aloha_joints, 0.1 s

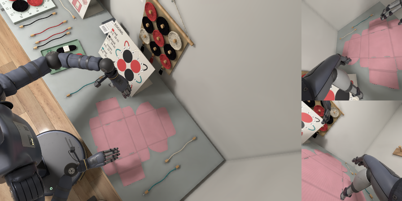R joints -25 38 -24 137 -55 -52 76, 421 -231 905, 70 -10 -71, 70 -10 71, 96, tips 15 -12 123, 21 106 124, 4 106 125, -13 107 122, -28 104 102. L joints 73 21 -56 77 72 -83 -16, 618 58 1022, -2 14 -99, -46 88 13, 96, tips 15 12 123, 21 -106 124, 4 -106 125, -13 -107 122, -28 -104 102. Torso joints 703. Camera 382 -348 2169, 31 21 -93, 85 -49 17
[1.267, 0.362, -0.969, 1.342, 1.251, -1.453, -0.281, 1.00, 0.015, 0.012, 0.123, 0.021, -0.106, 0.124, 0.004, -0.106, 0.125, -0.013, -0.107, 0.122, -0.028, -0.104, 0.102, -0.431, 0.667, -0.427, 2.390, -0.965, -0.911, 1.328, 1.00, 0.015, -0.012, 0.123, 0.021, 0.106, 0.124, 0.004, 0.106, 0.125, -0.013, 0.107, 0.122, -0.028, 0.104, 0.102, 0.703]

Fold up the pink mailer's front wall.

[1.172, 0.212, -0.957, 1.262, 1.213, -1.397, -0.426, 1.00, 0.015, 0.012, 0.123, 0.021, -0.106, 0.124, 0.004, -0.106, 0.125, -0.013, -0.107, 0.122, -0.028, -0.104, 0.102, -0.431, 0.667, -0.427, 2.391, -0.965, -0.911, 1.328, 1.00, 0.015, -0.012, 0.123, 0.021, 0.106, 0.124, 0.004, 0.106, 0.125, -0.013, 0.107, 0.122, -0.028, 0.104, 0.102, 0.703]
